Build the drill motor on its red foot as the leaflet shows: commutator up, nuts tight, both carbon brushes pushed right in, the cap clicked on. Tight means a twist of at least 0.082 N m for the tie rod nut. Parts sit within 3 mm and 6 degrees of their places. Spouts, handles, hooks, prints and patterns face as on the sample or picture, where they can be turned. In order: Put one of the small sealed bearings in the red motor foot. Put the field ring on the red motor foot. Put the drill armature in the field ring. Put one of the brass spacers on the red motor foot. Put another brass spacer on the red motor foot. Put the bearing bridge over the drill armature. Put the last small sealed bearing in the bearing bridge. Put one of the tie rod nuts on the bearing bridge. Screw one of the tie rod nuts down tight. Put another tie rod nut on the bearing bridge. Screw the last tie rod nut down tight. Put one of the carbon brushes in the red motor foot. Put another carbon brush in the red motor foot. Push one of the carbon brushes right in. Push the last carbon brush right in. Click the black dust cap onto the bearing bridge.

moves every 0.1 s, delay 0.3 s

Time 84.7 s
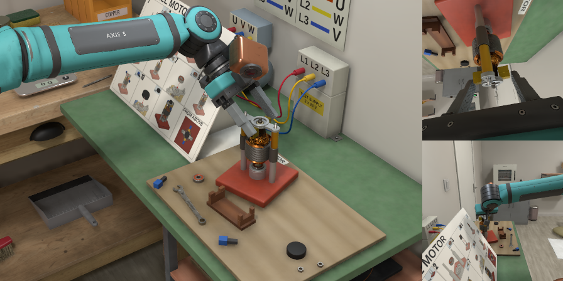C535 R526675513558568455561500580068

R451496502512498515500
R449506503512498516477
R452520503512498517500
R457532503512498517500
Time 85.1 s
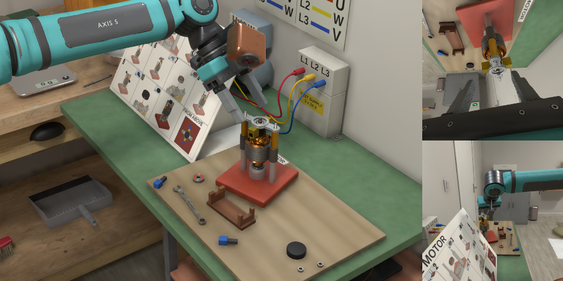C535 R518668514551578463559500581068

R465544503512497518500
R472551502513497518500
R479554503513497519500
R484553502513498518500
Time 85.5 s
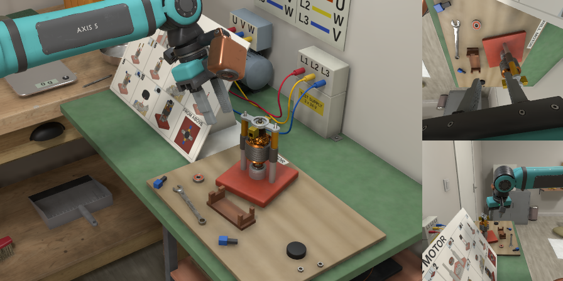C535 R502673515536590475557500582045

R489548502511498516500
R492541502509498514500
R495531502507499511500
R496521501505499508500
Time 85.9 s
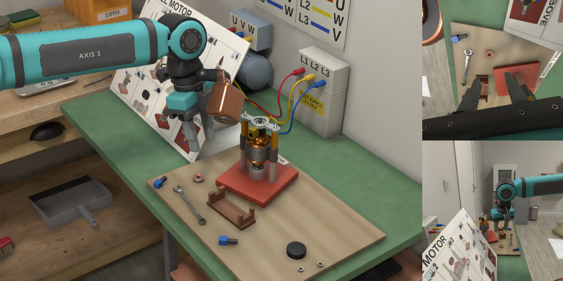C535 R494691516516598490554500584045

R497512500
hold
hold
hold
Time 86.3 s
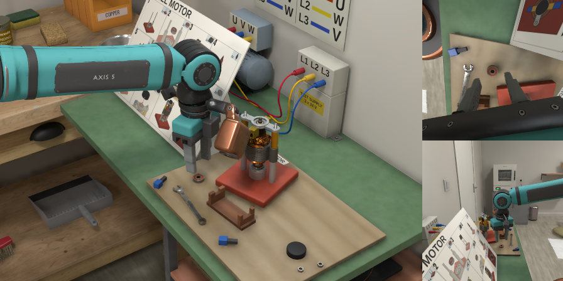C535 R492703516502600499553500585045

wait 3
R500507500
R500514500
R500519500
R499518499
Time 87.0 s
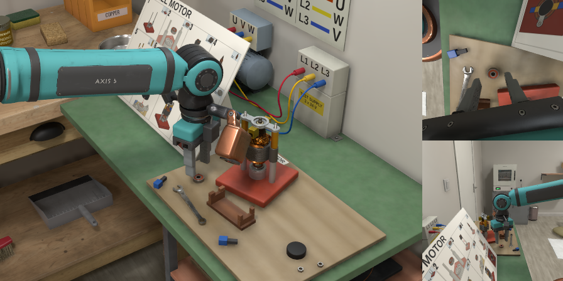C535 R492705516500600500552500585045

R499511499
R499505499
hold
hold
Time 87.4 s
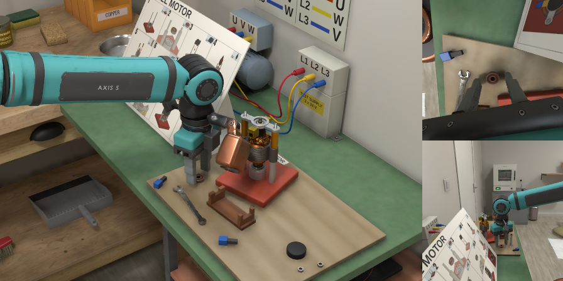C535 R492711516500600500552500585045

R499499500500500500460
R499499500500500500460
R499499500500500500468
hold
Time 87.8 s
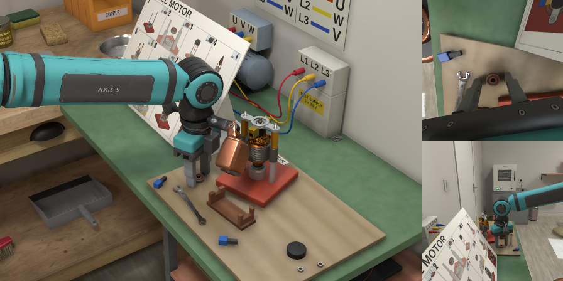C535 R492712516500600500552500585043

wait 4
R500490499
R500479499500499500500
R501461499500497500500
R502447500500495500500
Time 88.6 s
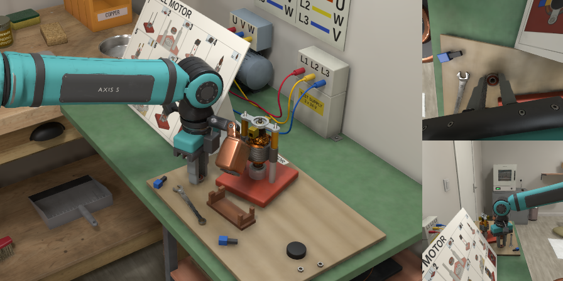C535 R492712516500600500552500585024

R506436499500493500500
R511432499500492500500
R519432498500492500500
R528435498500492500500
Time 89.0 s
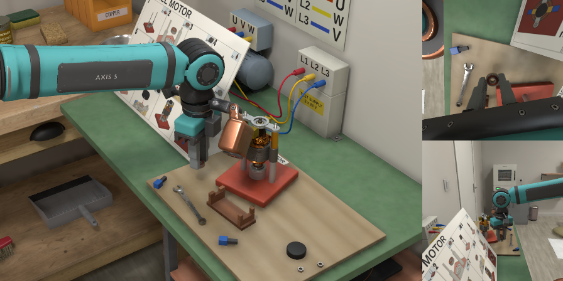C535 R493699516500600499549500587024

R539442497500492500500
R547450496500492500500
R551463496500493500500
R550474496500494500500
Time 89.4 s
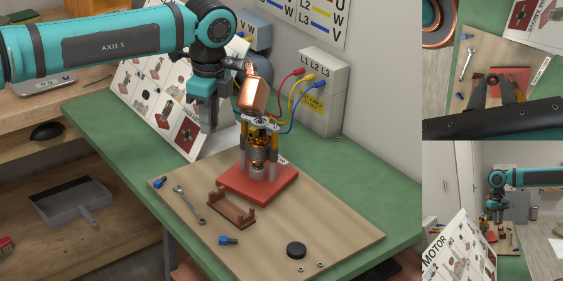C535 R500677516500600500541500591024

R543489497500495500500
R534501497500496500500
R521511498500497500500
R510515499
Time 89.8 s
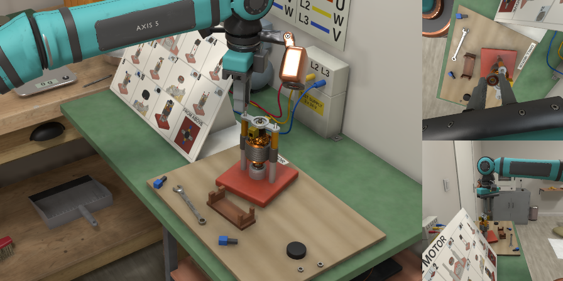C535 R516665515500600500533500594024

R503511500500499499500
R500506500
hold
hold
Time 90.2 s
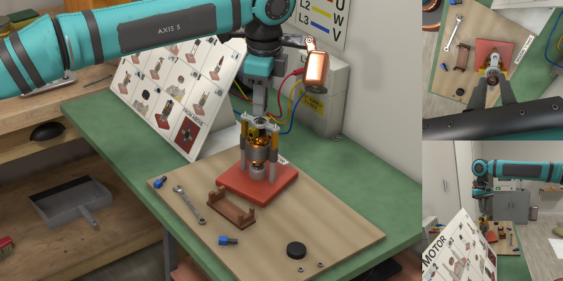C535 R524668515500600500530500595024

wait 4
R499500499
R499502499
R499503499
R499503500
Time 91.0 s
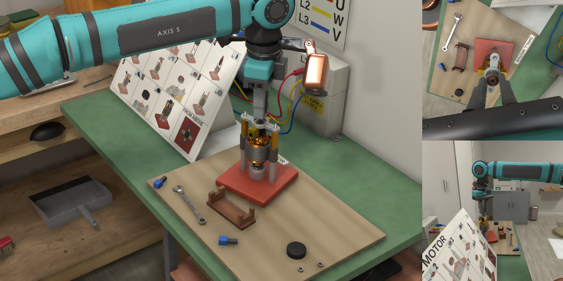C535 R524669515501600500530500595024

R499503500
R499503500
hold
hold
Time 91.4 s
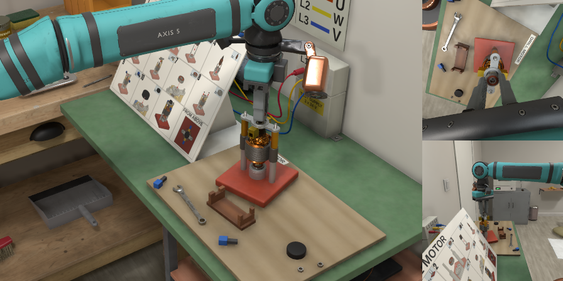C535 R524671515500600500530500595024

R499504500
R499506500
R499508500
R500511499
R500512499
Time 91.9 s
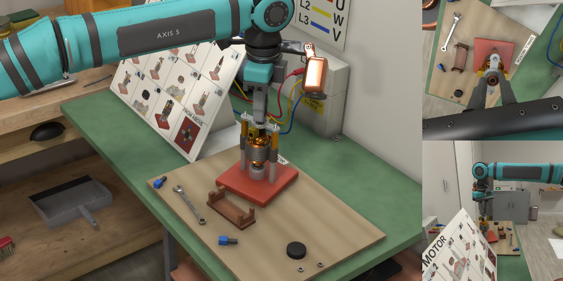C535 R524671515501600500530500595024

R500514499
R500515500
R500515500
R500515500
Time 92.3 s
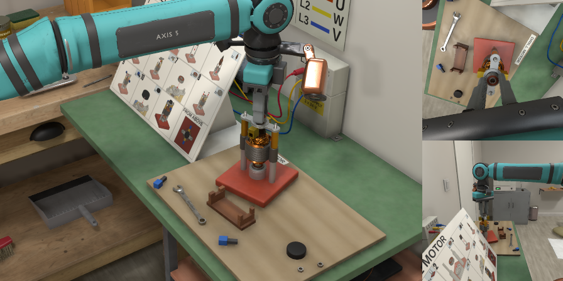C535 R524672515501600500530500595024

R500515500
hold
hold
hold
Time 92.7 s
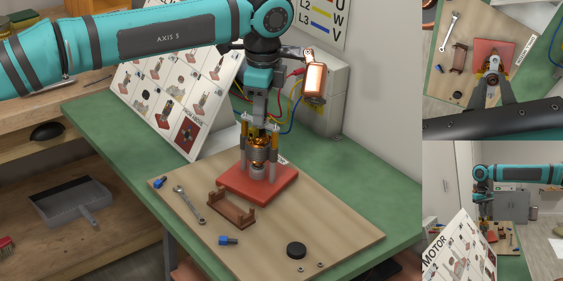C535 R524674515501600500530500595024

R499510499
R499506499
R499503499
R499499499500499501510
R499499499500499501508
R498498499
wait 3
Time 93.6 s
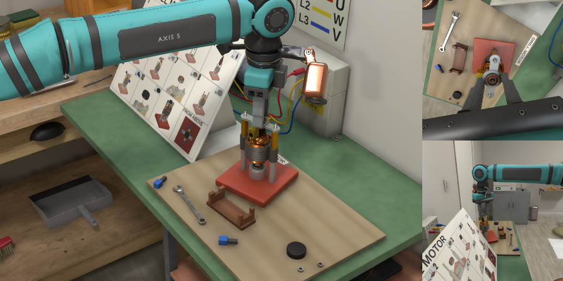C535 R524674515500600500529500596032

R499499500
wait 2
R499491499
R500484498500498500500
R502479492500495500500
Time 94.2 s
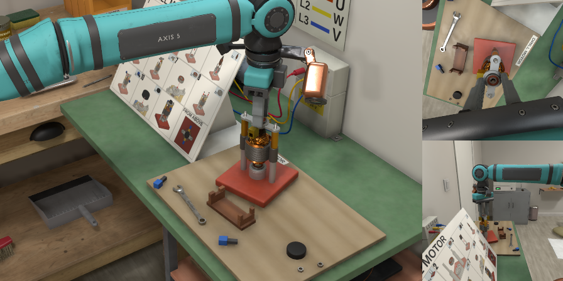C535 R524673515500600500529500596032

R505480485500491500500
R510487473500487500500
R514496462500483500497
R518506453500480500500
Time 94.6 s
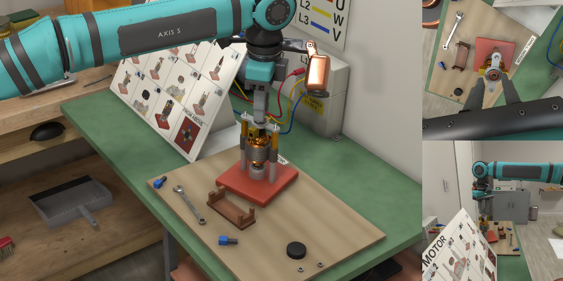C535 R524669514500600500526500597032

R520513449500479500500
R520518448500478499500
R520521448500477499500
R519523448500477499500
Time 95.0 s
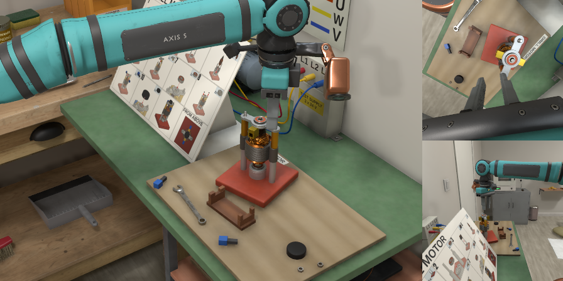C535 R530668501500600500507500600029

R519525449500477500500
R519526450500478500500
R518527451499477500500
R517530452499477500500
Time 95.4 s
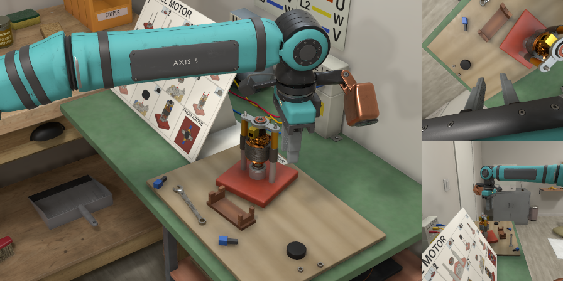C535 R537676484500600500480500598029

R517533454499477499500
R516536457500478499500
R514537462500479499500
R511537470500481500500
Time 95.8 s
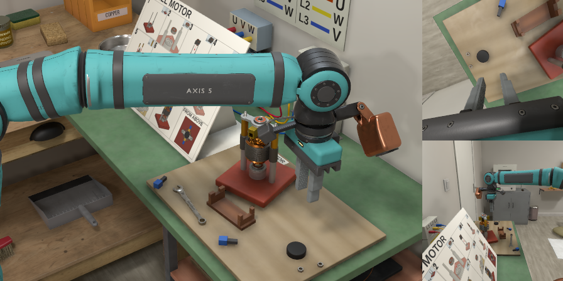C535 R544685468500600500455500589029

R507534479499484500500
R504528488499487500500
R501520494500491499500
R499511498500495500500
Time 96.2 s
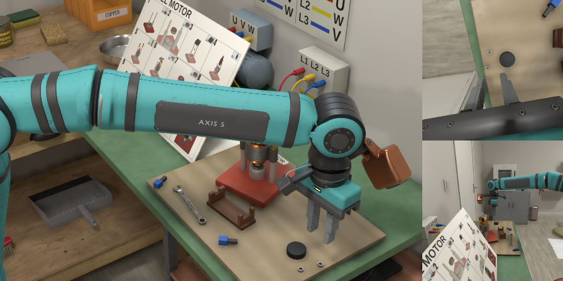C535 R549698455500600500435500576029

hold
hold
hold
hold
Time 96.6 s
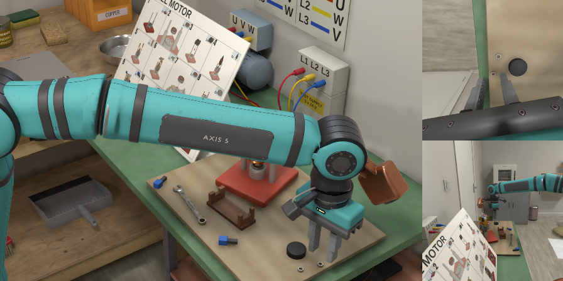C535 R550705453500600500427500569029

hold
hold
R498498501
hold
hold
R499499501
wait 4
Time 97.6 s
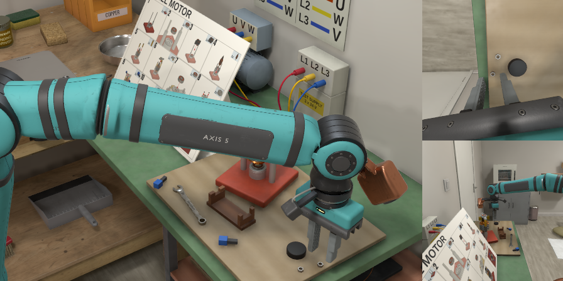C535 R550705453500600500427500569029

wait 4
R499506501
R499514501
R499519500
R498518500
R498511500
hold
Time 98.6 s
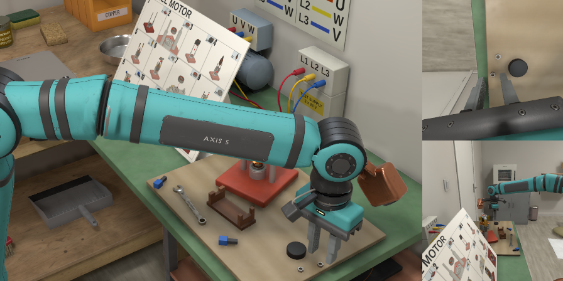C535 R550707453500600500427500569029

hold
hold
R499498501500500499471
hold
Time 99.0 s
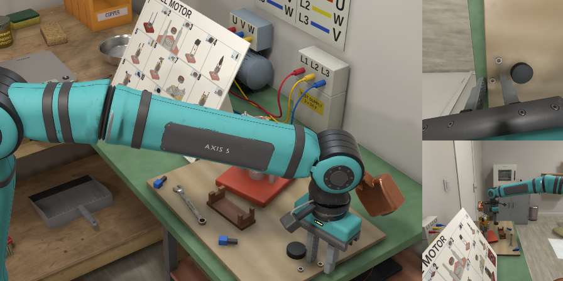C535 R549712453500600500427500569029

hold
R499499500500500500500
hold
hold
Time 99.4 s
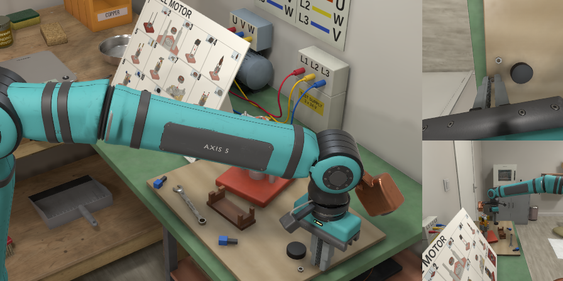C535 R549712453500600500427500569009

hold
R499491501500499500500
R499482502500497500500
R497469508500492500500
